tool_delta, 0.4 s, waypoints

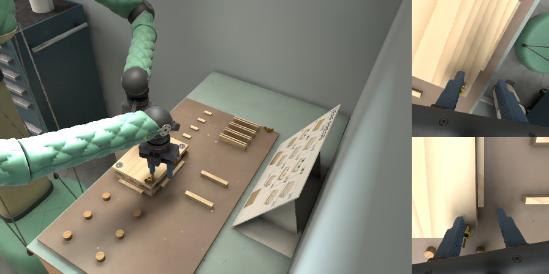R -115 798 675, 0 100 0, 95 0 -30, 48. L -201 797 867, 0 100 0, -96 0 29, 48. Base. Camera 888, 2 69 73, 100 -3 0

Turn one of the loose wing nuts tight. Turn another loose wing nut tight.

R464516500500501478499 L465517500500500478499 B500500500
